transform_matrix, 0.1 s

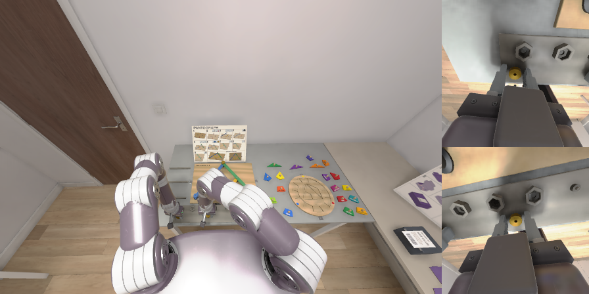R 324 74 14, 0 0 -100, 1 -100 0, 37. L 320 257 13, 1 0 -100, -14 -99 0, 37. Base. Camera 22 1 969, 67 -1 -74, -2 -100 0
right matrix: 1.000 0.006 0.004 0.324 0.006 -1.000 0.005 0.074 0.004 -0.005 -1.000 0.014; gripper: 0.037
left matrix: 0.990 -0.138 0.008 0.320 -0.138 -0.990 0.001 0.257 0.008 -0.002 -1.000 0.013; gripper: 0.037
base: 0.000 0.000 0.000

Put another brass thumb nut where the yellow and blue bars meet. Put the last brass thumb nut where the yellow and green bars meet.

right gripper: 0.000
left matrix: 0.990 -0.138 0.007 0.320 -0.138 -0.990 0.000 0.257 0.007 -0.001 -1.000 0.013; gripper: 0.000
